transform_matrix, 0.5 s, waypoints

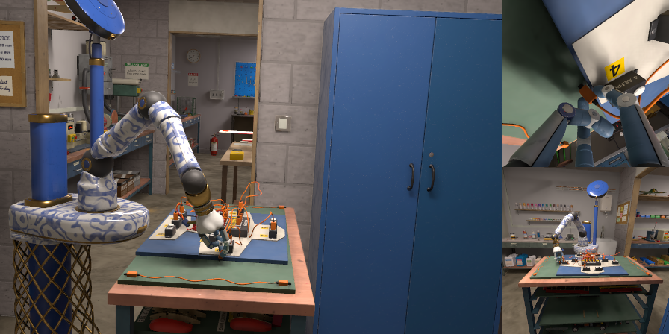R 595 -86 47, 26 28 -92, 55 74 38, 22, tips 0 28 103, 18 12 149, -8 0 146. Base. Camera 1186 -1442 555, -34 93 -15, 93 35 4
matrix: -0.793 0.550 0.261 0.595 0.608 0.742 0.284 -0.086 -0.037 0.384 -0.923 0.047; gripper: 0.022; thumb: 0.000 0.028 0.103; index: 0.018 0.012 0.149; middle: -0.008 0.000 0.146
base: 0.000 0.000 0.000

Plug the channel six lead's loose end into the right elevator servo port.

matrix: -0.792 0.552 0.260 0.596 0.608 0.745 0.274 -0.086 -0.042 0.375 -0.926 0.040; gripper: 0.008; thumb: 0.000 0.027 0.100; index: 0.008 -0.004 0.143; middle: 0.000 0.007 0.144
